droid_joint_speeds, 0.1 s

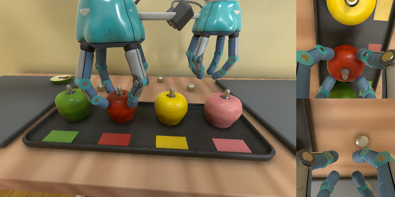R joints 101 49 -95 103 104 -73 121, 445 -143 61, -2 -1 -100, 64 -77 -1, 30, tips 0 -22 123, 21 0 123, 0 22 123, -21 0 123. L joints 104 34 -90 112 -80 71 -41, 354 36 56, 0 -1 -100, -73 -69 1, 45, tips 0 28 123, 29 0 124, 0 -30 123, -30 0 123. Torso joints 388. Base. Head -2 30. Camera 168 -3 154, 86 -3 -50, -3 -100 0

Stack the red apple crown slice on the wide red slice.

[-0.09, -0.24, 0.01, -0.40, -0.02, -0.01, -0.17, 0.75, 0.000, 0.000, 0.000, 0.000, 0.000, 0.000, 0.000, 0.000, 0.000, 0.000, 0.000, 0.000, 0.09, 0.09, 0.10, 0.01, 0.15, 0.10, -0.06, 0.61, 0.000, 0.016, 0.002, 0.014, 0.000, 0.001, 0.000, -0.014, 0.001, -0.015, 0.000, 0.002, 0.000, 0.000, 0.000, 0.00, 0.00, 0.00]
